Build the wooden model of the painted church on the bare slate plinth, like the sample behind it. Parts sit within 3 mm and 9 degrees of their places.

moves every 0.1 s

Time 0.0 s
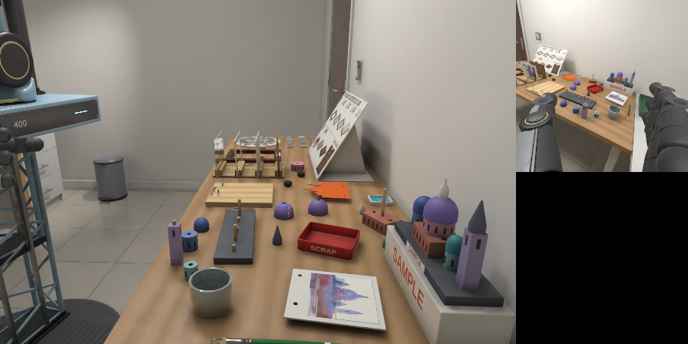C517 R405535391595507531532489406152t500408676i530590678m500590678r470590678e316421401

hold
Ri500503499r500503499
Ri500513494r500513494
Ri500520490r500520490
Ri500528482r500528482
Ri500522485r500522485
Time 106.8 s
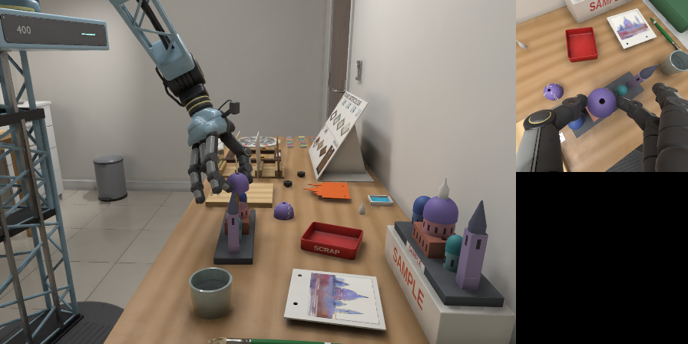C517 R486568456545583466440500420047t500463675i530594677m500534678r470595676e425439393

hold
hold
R500508500
R500517500
R500523500
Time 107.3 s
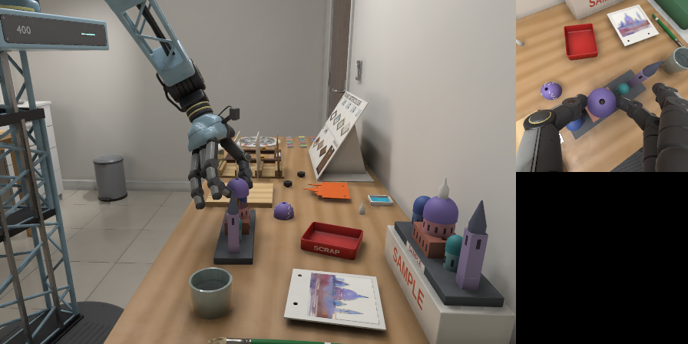C517 R486573456545583466440499420047t500463675i530594677m500534678r470595676e426442394

R500521500
R500516501
R500510500
R500505500
R500502500
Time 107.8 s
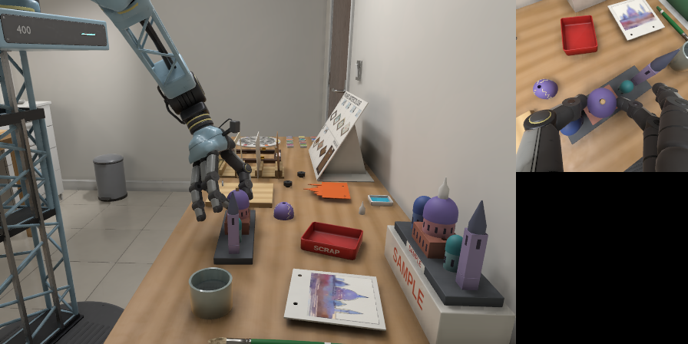C517 R485579456545583466440500420047t500463675i530594677m500534678r470595676e427448394

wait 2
R500500500t500503500m500496500
Rt500499500m500499500
Rm500501500
R500500500t500499500
Rt500499500m500501500
Rt500498500m500501500
Rt500494500i500502499m500505500r500502499
Rt500494500i500516491m500506500r500515492
Ri500517491r500517491
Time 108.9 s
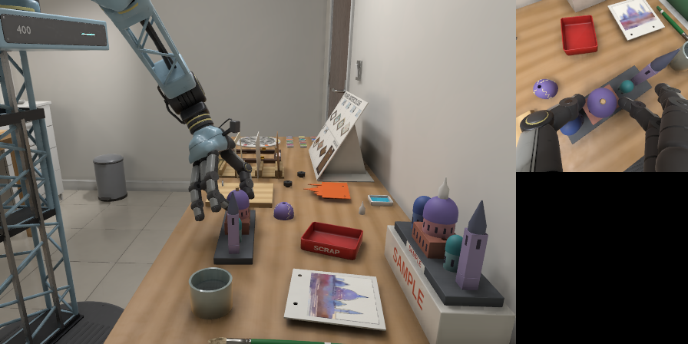C517 R486579456545583466440500420059t500458675i530602673m500540678r470602672e427448395

Ri500517490r500516490
Ri500516489r500515490
R500494500t500504500i500514489m500496500r500514489
R500483500t500507500m500493500
R503469501500499500500t500510500m500490500
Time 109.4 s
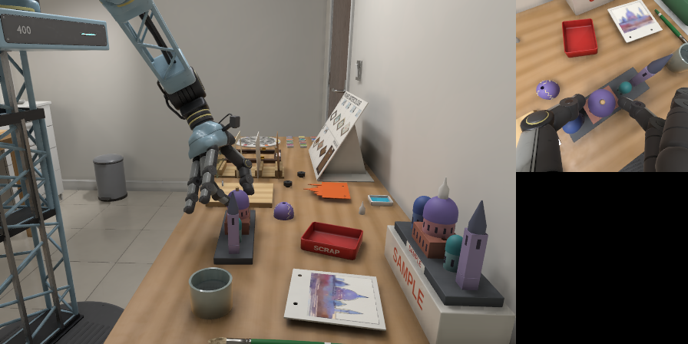C517 R486574456545583466440500420054t500460676i530622659m500537678r470620661e427445394

R507457503499497499500t500512500m500488500
R519460507499496499500t500511500m500488500
R534476513498494499500t500501500m500499500e513482512
R547496517498494498500t500503500i500501499m500495499r500503497e524501520
R551510518497494497500t500501500i500502498m500499500r500505495e528511522
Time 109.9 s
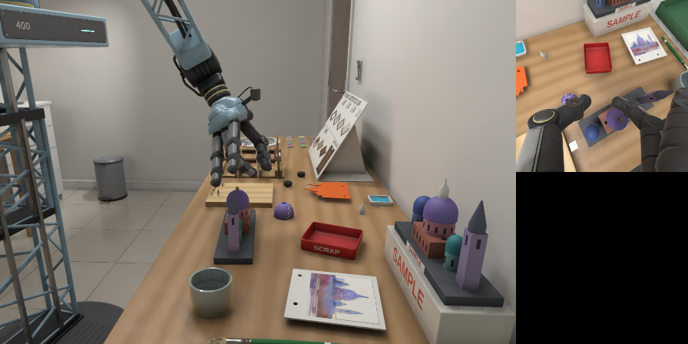C517 R501562462550581468447499415034t500469676i530622660m500527678r470619662e431433399

R551517519498494497500t500504500m500496500e528520525
R550518518498493497500t500504500i500503497m500497500e526520525
R550519518498493497500t500504500e524520524
R550519518498493497500i500503498m500496499r500505496e523521525
R550519518498494497500t500500501i500504497m500500501r500506495
